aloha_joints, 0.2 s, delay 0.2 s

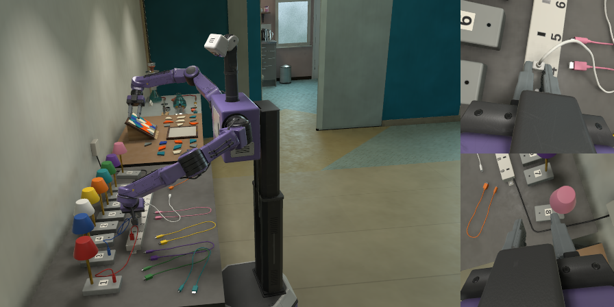R joints 148 57 10 66 17 -98 -70, 534 -469 1152, 19 61 -77, 97 -24 5, 40. L joints 85 46 65 78 -24 -60 -75, 536 171 876, -7 -64 -77, -99 11 0, 16. Torso joints 816. Base. Camera 385 1820 1757, -16 -92 -36, -98 19 -4
[1.475, 0.804, 1.133, 1.367, -0.423, -1.051, -1.313, 0.17, 2.583, 0.996, 0.175, 1.147, 0.289, -1.702, -1.217, 0.42, 0.816, 0.000, 0.000, 0.000]

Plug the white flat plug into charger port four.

[1.432, 0.771, 1.136, 1.309, -0.410, -1.045, -1.350, 0.01, 2.555, 0.985, 0.189, 1.127, 0.303, -1.707, -1.218, 0.42, 0.815, 0.000, 0.000, 0.000]
